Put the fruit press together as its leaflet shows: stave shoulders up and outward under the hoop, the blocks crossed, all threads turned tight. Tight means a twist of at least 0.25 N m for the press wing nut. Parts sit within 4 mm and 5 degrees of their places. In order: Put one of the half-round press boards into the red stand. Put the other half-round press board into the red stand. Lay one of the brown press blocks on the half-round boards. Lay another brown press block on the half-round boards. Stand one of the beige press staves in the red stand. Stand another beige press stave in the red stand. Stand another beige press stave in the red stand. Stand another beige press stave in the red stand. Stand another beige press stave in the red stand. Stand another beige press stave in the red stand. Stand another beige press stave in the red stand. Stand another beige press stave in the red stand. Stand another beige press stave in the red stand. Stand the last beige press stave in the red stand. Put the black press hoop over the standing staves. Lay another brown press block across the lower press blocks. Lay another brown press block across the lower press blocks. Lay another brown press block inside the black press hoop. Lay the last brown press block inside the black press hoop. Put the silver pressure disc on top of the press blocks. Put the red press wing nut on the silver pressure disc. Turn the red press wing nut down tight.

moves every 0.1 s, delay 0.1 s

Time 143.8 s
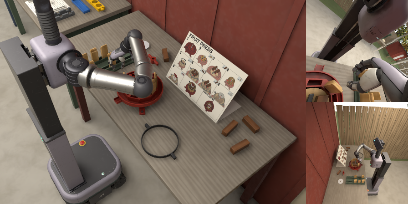C551 R453761521502600501400502501027t512520605i520559606m505558605r492534555e485722451

B452531500
R501500500 B455529500
B462525500
B473519500
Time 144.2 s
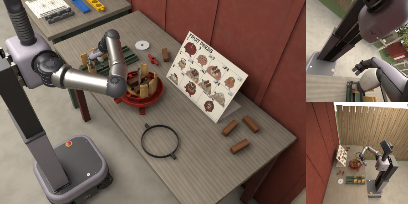C551 R427761520503600501400503501027t512520605i520559606m505558605r492534555e461722450

B485510500
hold
hold
hold
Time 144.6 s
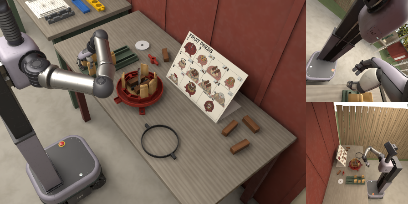C551 R418761519503600501400503501027t512520605i520559606m505558605r492534555e451722450

hold
hold
hold
hold
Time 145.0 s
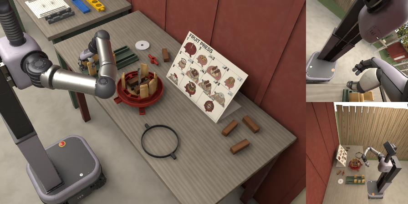C551 R419761519503600501400503501027t512520605i520559606m505558605r492534555e451722450

hold
R498497508500505500500
R496495516500511500500
R495498525500517501500
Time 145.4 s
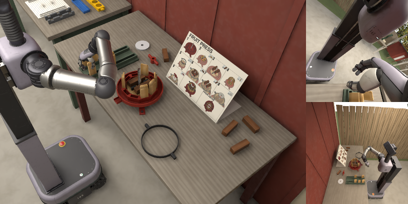C551 R419761520503600501400503504027t512520605i520559606m505558605r492534555e452722451

R494503530500520501500t501498500i500502500m500502500
R494508533500522501500
R494510534500522501500
R494512533500522501500
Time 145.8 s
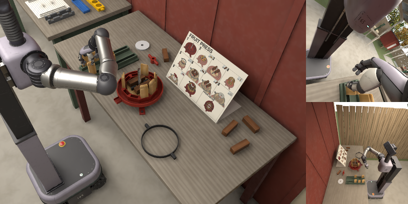C551 R417761529502600500403502524029t513518605i520560606m505560605r492534555e453722454

R494513532500522500500e502506516
R494514531501522500500
R494515531501522501500
R494516531501522501500
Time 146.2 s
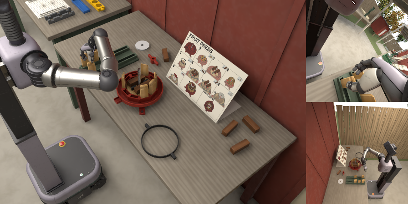C551 R415767542501600499415501552030t513518605i520561606m505560605r492534555e454724462

R494517530501522501500
R495519528501522500500
R495521525501521500500
R496521518501516500500
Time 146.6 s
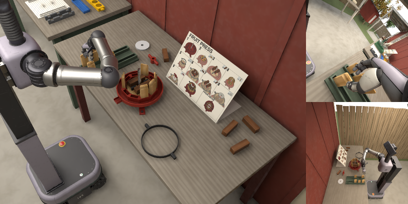C551 R414772551500600500429500571030t513518605i520561606m505560605r492534555e454724466

R498519510500510500500
R499512504500505500500
hold
hold
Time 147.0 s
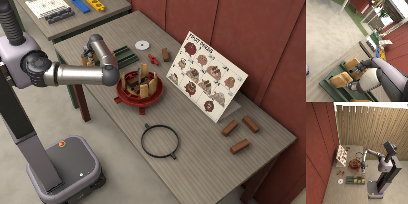C551 R413779556500600500441500581030t513518605i520561606m505560605r492534555e454726469

hold
R499507500t500502500i500498500m500499500e500507498
R499515500
R499522500500501500500
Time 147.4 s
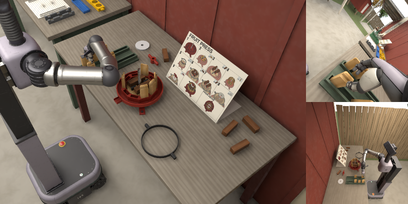C551 R413781556500600500441500581028t513519605i520559606m505560605r492534555e454727469

R499523500
R499521500
R498517500
R499511500
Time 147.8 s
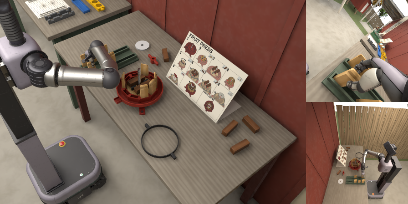C551 R413789555500600500442500581027t513519605i520559606m505559605r492534555e454730470

hold
hold
hold
Rt500506500i500494500m500495500
hold
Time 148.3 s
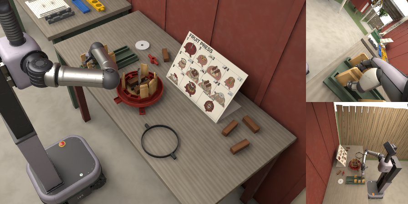C551 R413790555500600500442500581025t513521605i520558606m505558605r492534555e453731470

Rt500506500i500493500m500495500
Rt499505500i500493500m500495500
Rt499505500i500493500m500495500
Rt500500499i499499500m500495500
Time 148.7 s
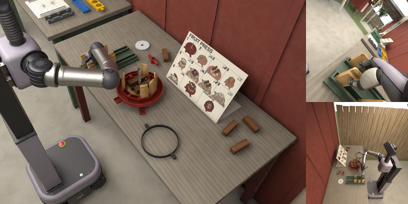C551 R413790555500600500442500581014t513526605i521551606m505553606r492534555e453731470

Rt500505498i499495498m500499499
R499500500t501512496i498493497m500497498r500500499
Rt502519494i498490497m500495497r500500497
Rt502521494i498490497m500493497
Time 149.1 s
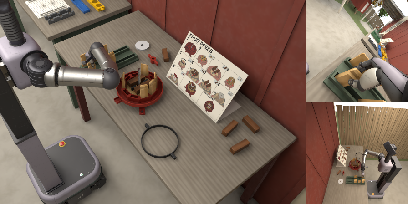C551 R413790555500600500442500581012t512526604i520550606m505551605r492534554e453731470

Rt502519494
Ri498489496r500500498
Rr500500498
hold
Rr500500498
hold
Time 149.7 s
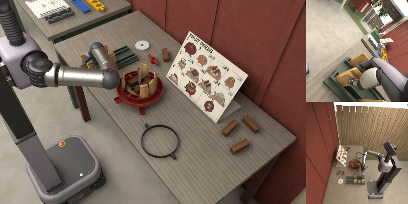C551 R413790555500600500442500581011t512527605i520550606m505551605r492534550e453731470

hold
R499483500500501500500r500501498e501495496
R500467497500503500500e501488493
R504456485500507499500
R509456470500512499500
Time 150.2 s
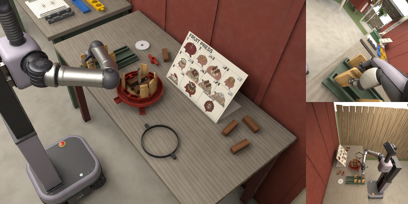C551 R413784555500600500444500583011t512527605i520550606m505551605r492535548e454727467

R514462455500516500500r499501499
R518468447500518500500
R523474443500518500500
R528478443499518500500
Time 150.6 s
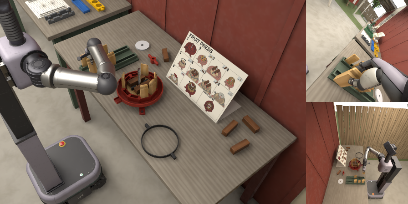C551 R419771539500600501460500592011t512527605i520550606m505551605r491536547e450721444

R533481445499518501500
R538484448499518500500
R544487452500518500500
R549490456499518500500
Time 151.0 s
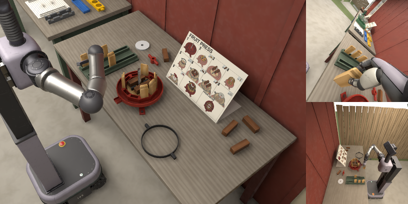C551 R431764520500600501481500598011t512527605i520550606m505551605r491536547e436720421

R555492462499518500500
R559495468499518500500
R562499473500519500500
R563504478500519500500
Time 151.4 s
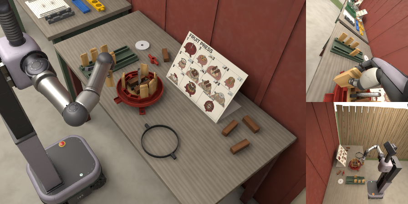C551 R451762507500600500503500600011t512527605i520550606m505551605r491536547e427722414

R561510483500518500500
R555516488499516499500
R540522493499513499500
R523524496499509499500
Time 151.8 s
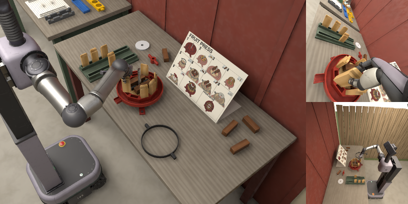C551 R469765501499600501522499598011t512527605i520550606m505551605r491536547e428722414

R509517499
hold
hold
hold
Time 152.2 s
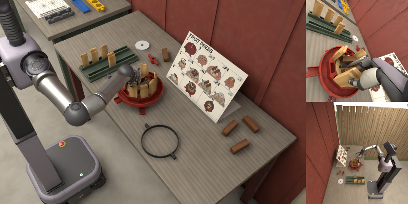C551 R475771500500600500530500596011t512527605i520550606m505551605r491536547e430722416

hold
hold
hold
R499499502
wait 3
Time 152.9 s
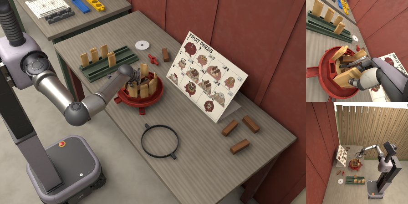C551 R475771500500600500530500596011t512527605i520550606m505551605r491536547e430722416

R500499501500501500500
R501500503500502501500
R501501505501504502500
R501502506501505502500
R501503505500505501500
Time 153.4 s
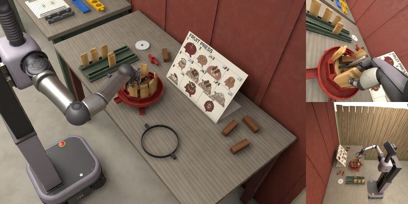C551 R476772501499600501533500594011t512527605i520550606m505551605r491536547e431722417

R501504503
R500505502
R499505501
R499506501
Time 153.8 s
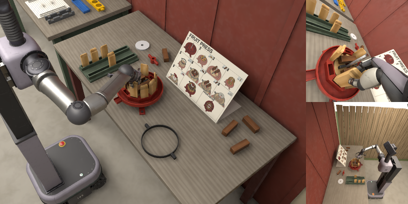C551 R476773502498600500536500593011t512527605i520550606m505551605r491536547e431722417

R499506501
R499507501
R499507501
R499507501
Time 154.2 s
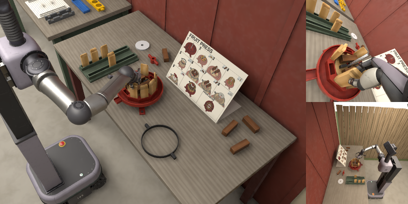C551 R476776502498600500536500593011t512527605i520550606m505551605r491536547e431722417

R499506501
R499506501
R500506501
R500506500
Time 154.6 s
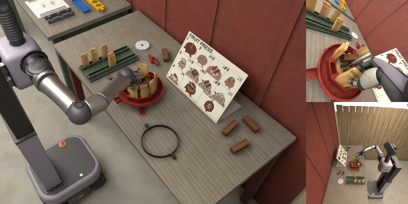C551 R476778502498600500536500593011t512527605i520550606m505551605r491536547e432722418

R499506500
R499506500
R499504501
hold
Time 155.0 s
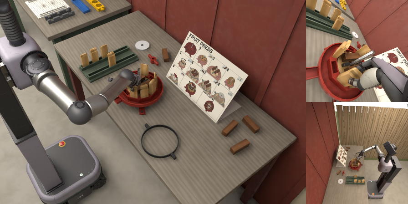C551 R476781502498600500536500593011t512527605i520550606m505551605r491536547e432723418

hold
Rt504518493i499489496m499492496
hold
Rt503514495i499492497m499494497
Rt500505499i499498499m500498499
Rt499500500i499501500m501501500
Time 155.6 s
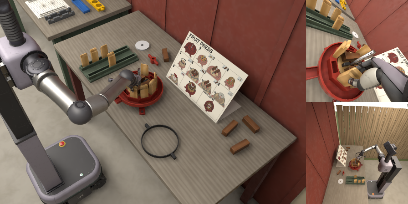C551 R476781502498600500536500593011t513527605i521550606m504551605r491536547e432723418

Rt499498500i499502500m501503500
Rt500497500i500503500m500504500
Rt500496500i500504500m500504500
Rt500494500i499508500m500505501r500499504
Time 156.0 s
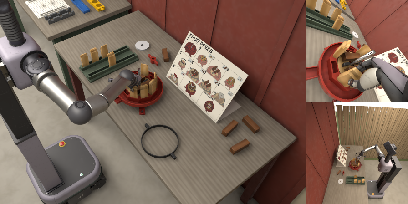C551 R476781502498600500536500593017t512524605i520553606m505555605r491536547e432723418

Rt500496499i499506499m500503500
Rm500502500r500499504
Rt501500500i500501500r501499504
Rr501499504
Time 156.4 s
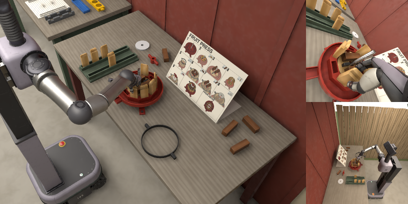C551 R476781502498600500536500593027t512519604i519559605m505558605r491535551e432723418

hold
Rr500500502
Ri500499500
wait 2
R499484501
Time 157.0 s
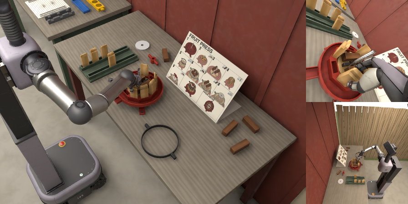C551 R476781502498600500536500593026t513520605i519559606m505559605r492534555e432723418

R498469502t500498500i500502500m500502500
R490460509500496500500
R480461518500491500500
R469469529500487500500
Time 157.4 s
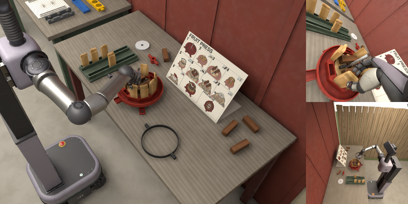C551 R475773503498600500535500594029t513519605i519560606m505560605r492534555e431722417

R461476537500484500500
R456484542500484500500
R453489544500484500500
R452493545500484500500
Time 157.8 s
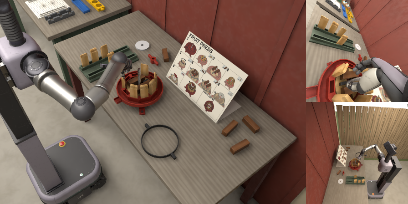C551 R461763516499600500516500599030t513518605i519560606m505560605r492534555e438719424

R452495545500483500500
R452497545500483500500e525504537
R452500545500483500500
R452502545501484500500
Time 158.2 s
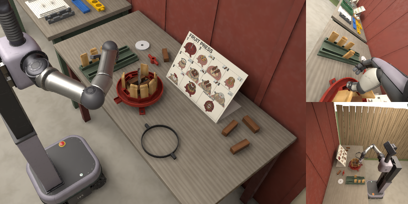C551 R447762530499600499498501600030t513518605i519560606m505560605r492534555e444717433

R452502545501484500500
R452504544501484500500e517501553
R452505544500484500500
R453508544501484500500
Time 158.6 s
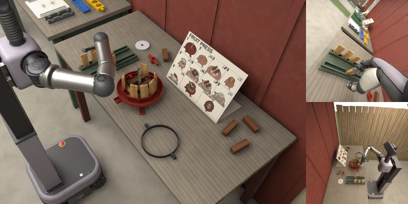C551 R428763547499600499476500597030t513518605i519560606m505560605r492534555e453718456

R452510544501484500500
R453513544501484500500e500508563
R454516543500484500500
R457522539500484500500
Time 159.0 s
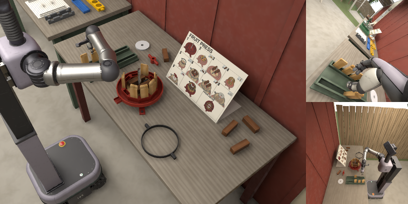C551 R414766561499600500460500592030t513518605i519560606m505560605r492534555e454719472

R462527534501485500500
R474528523501489500500
R485525512501493500500e494516518
R494517504e497513507
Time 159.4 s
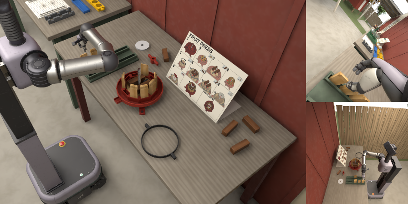C551 R401775573499600499444500583030t513518605i519560606m505560605r492534555e451723490

hold
hold
hold
hold
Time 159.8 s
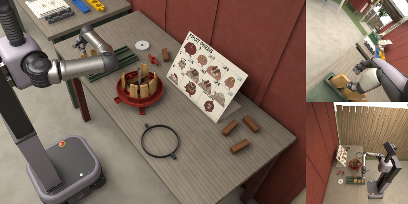C551 R400779574499600500442500581030t513518605i519560606m505560605r492534555e450727492

hold
hold
R499500499
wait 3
R500507500t500502500i500499500m500499500
R500515500500499499500
R500521499
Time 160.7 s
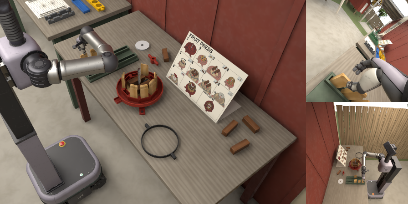C551 R400781574499600500442500581028t513519605i519560606m505560605r492534555e450728491

R499523499
R499521499
R499517499
R500510500
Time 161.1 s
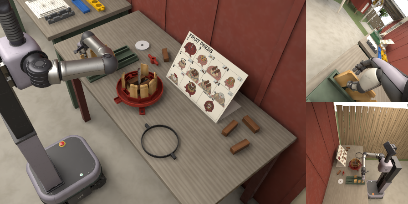C551 R400789573500600500441500581027t513520605i519560606m505560605r492534555e450730492

hold
hold
R499500500
Rt500505500i500493500m500495500
hold
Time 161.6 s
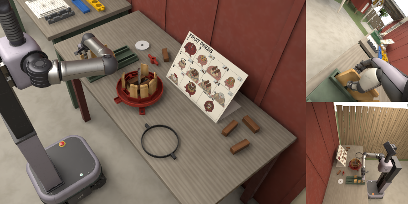C551 R400790573500600500441500581025t513521605i519558606m505559605r492534555e450731492

Rt500505500i500493500m500495500
Rt500505500i500493499m500495500
Rt500505500i500493500m500495500
Rt500500499i500498500m500495500
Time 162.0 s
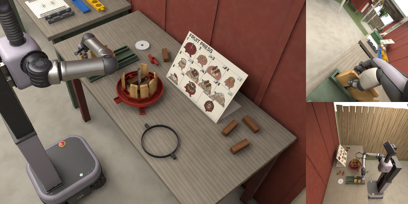C551 R400790573500600500441500581014t513525605i520551606m505552605r492534555e450731492

Rt500500499i500499499
Rt501509498i499495498m500498499
Rt501517495i499492497m500496497r500500498
Rt502521493i499490496m500494496
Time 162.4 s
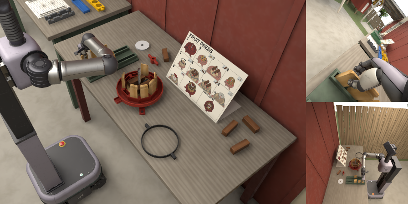C551 R400790573500600500441500581012t513526605i520550606m505551605r492534555e450731492

Rm499493496r500500498
Rt502518494r500500498
Ri497490497r500500498
Rr500500498
hold
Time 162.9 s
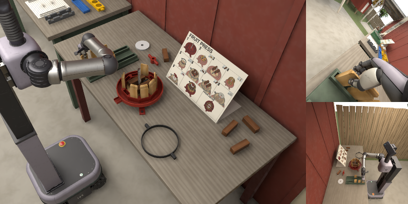C551 R400790573500600500441500581011t513527604i521550605m505551605r492534552e450731492

Ri498489496m500493497r500500498
hold
hold
R499485500r500501498e501497498
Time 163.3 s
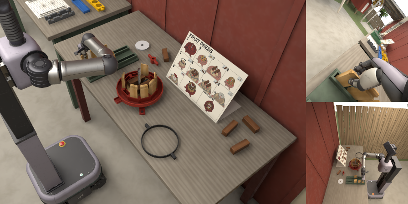C551 R400790573500600500441500581011t513527604i520550606m505551605r492534550e450731492

R501469499e503489495
R511458495500502500500e506482487
R523456491500504500500e508479479
R536460486500505500500r500501499e509482470
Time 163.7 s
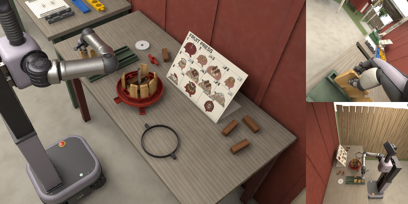C551 R402780573500600500442500582011t512527604i520550606m505551605r492535548e451728490

R545466482500506500500
R551472480500506500500
R554477479500506500500
R556481479500506499500e503496464
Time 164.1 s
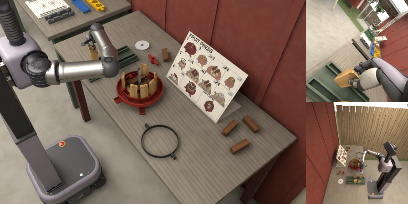C551 R421768565500600501449499586011t512527604i520550606m505551605r492536547e454721475

R556484478499506500500e502500467
R556487478499506500500
R557489478499506500500
R558492478500506499500
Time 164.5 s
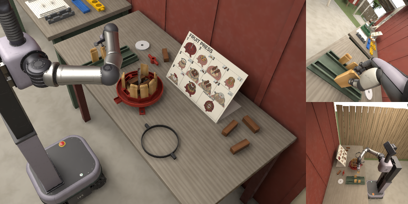C551 R441763558500600500455500589011t512527604i520550606m505551605r492536547e454721464

R558495477500506499500
R558499477500506500500e499503484
R556503478500506500500e498505488
R552511480500506500500e499507493
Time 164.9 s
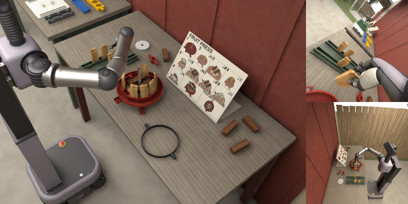C551 R459762551500600500461500592011t512527604i520550606m505551605r492536547e453721459

R545517483500506499500e499508495
R531522488e499509497
R516522493499503499500e499509498
R505515497
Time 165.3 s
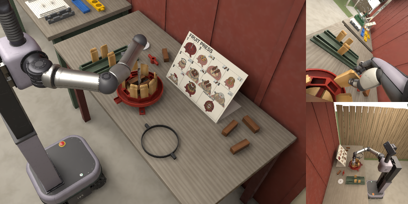C551 R475769545500600500467500594011t512527604i520550606m505551605r492536547e453725457

hold
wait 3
R499499501
hold
R499500499500501501500
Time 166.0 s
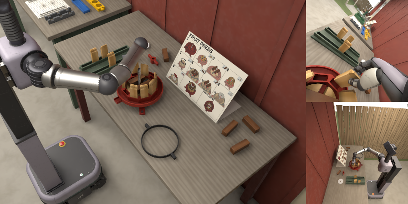C551 R475771544500600500468500595011t512527604i520550606m505551605r492536547e453725457

R499500498499501502500
R500501496498502502500
R500501496498502502500
R500502497498502502500
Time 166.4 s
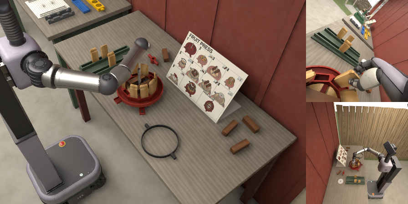C551 R475772543498600498469501595011t512527604i520550606m505551605r492536547e453725457

R499503498
R499505500
R499505500
R499505500
